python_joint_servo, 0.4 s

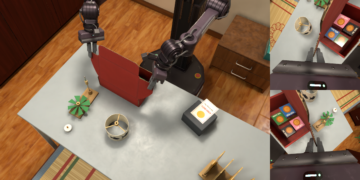R joints 11 1 8 88 -43 -71 -26, 578 -192 200, 40 18 -90, 83 -49 27, 12. L joints 9 -2 -1 89 -28 -72 -32, 575 135 200, 40 -18 -90, -82 -51 -27, 11. Torso joints 927. Base. Camera 1103 429 1205, -41 -29 -87, -55 83 -2
right.servo_j([0.194, 0.013, 0.141, 1.528, -0.751, -1.240, -0.460])
right.gripper.move(0.012)
left.servo_j([0.160, -0.031, -0.023, 1.561, -0.482, -1.260, -0.552])
left.gripper.move(0.011)
torso.move(0.927)
base.move(0.000, 0.000, 0.000)

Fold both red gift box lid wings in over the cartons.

right.servo_j([0.080, 0.007, 0.116, 1.630, -0.706, -1.222, -0.410])
right.gripper.move(0.000)
left.servo_j([0.033, -0.022, -0.048, 1.660, -0.439, -1.196, -0.506])
left.gripper.move(0.009)
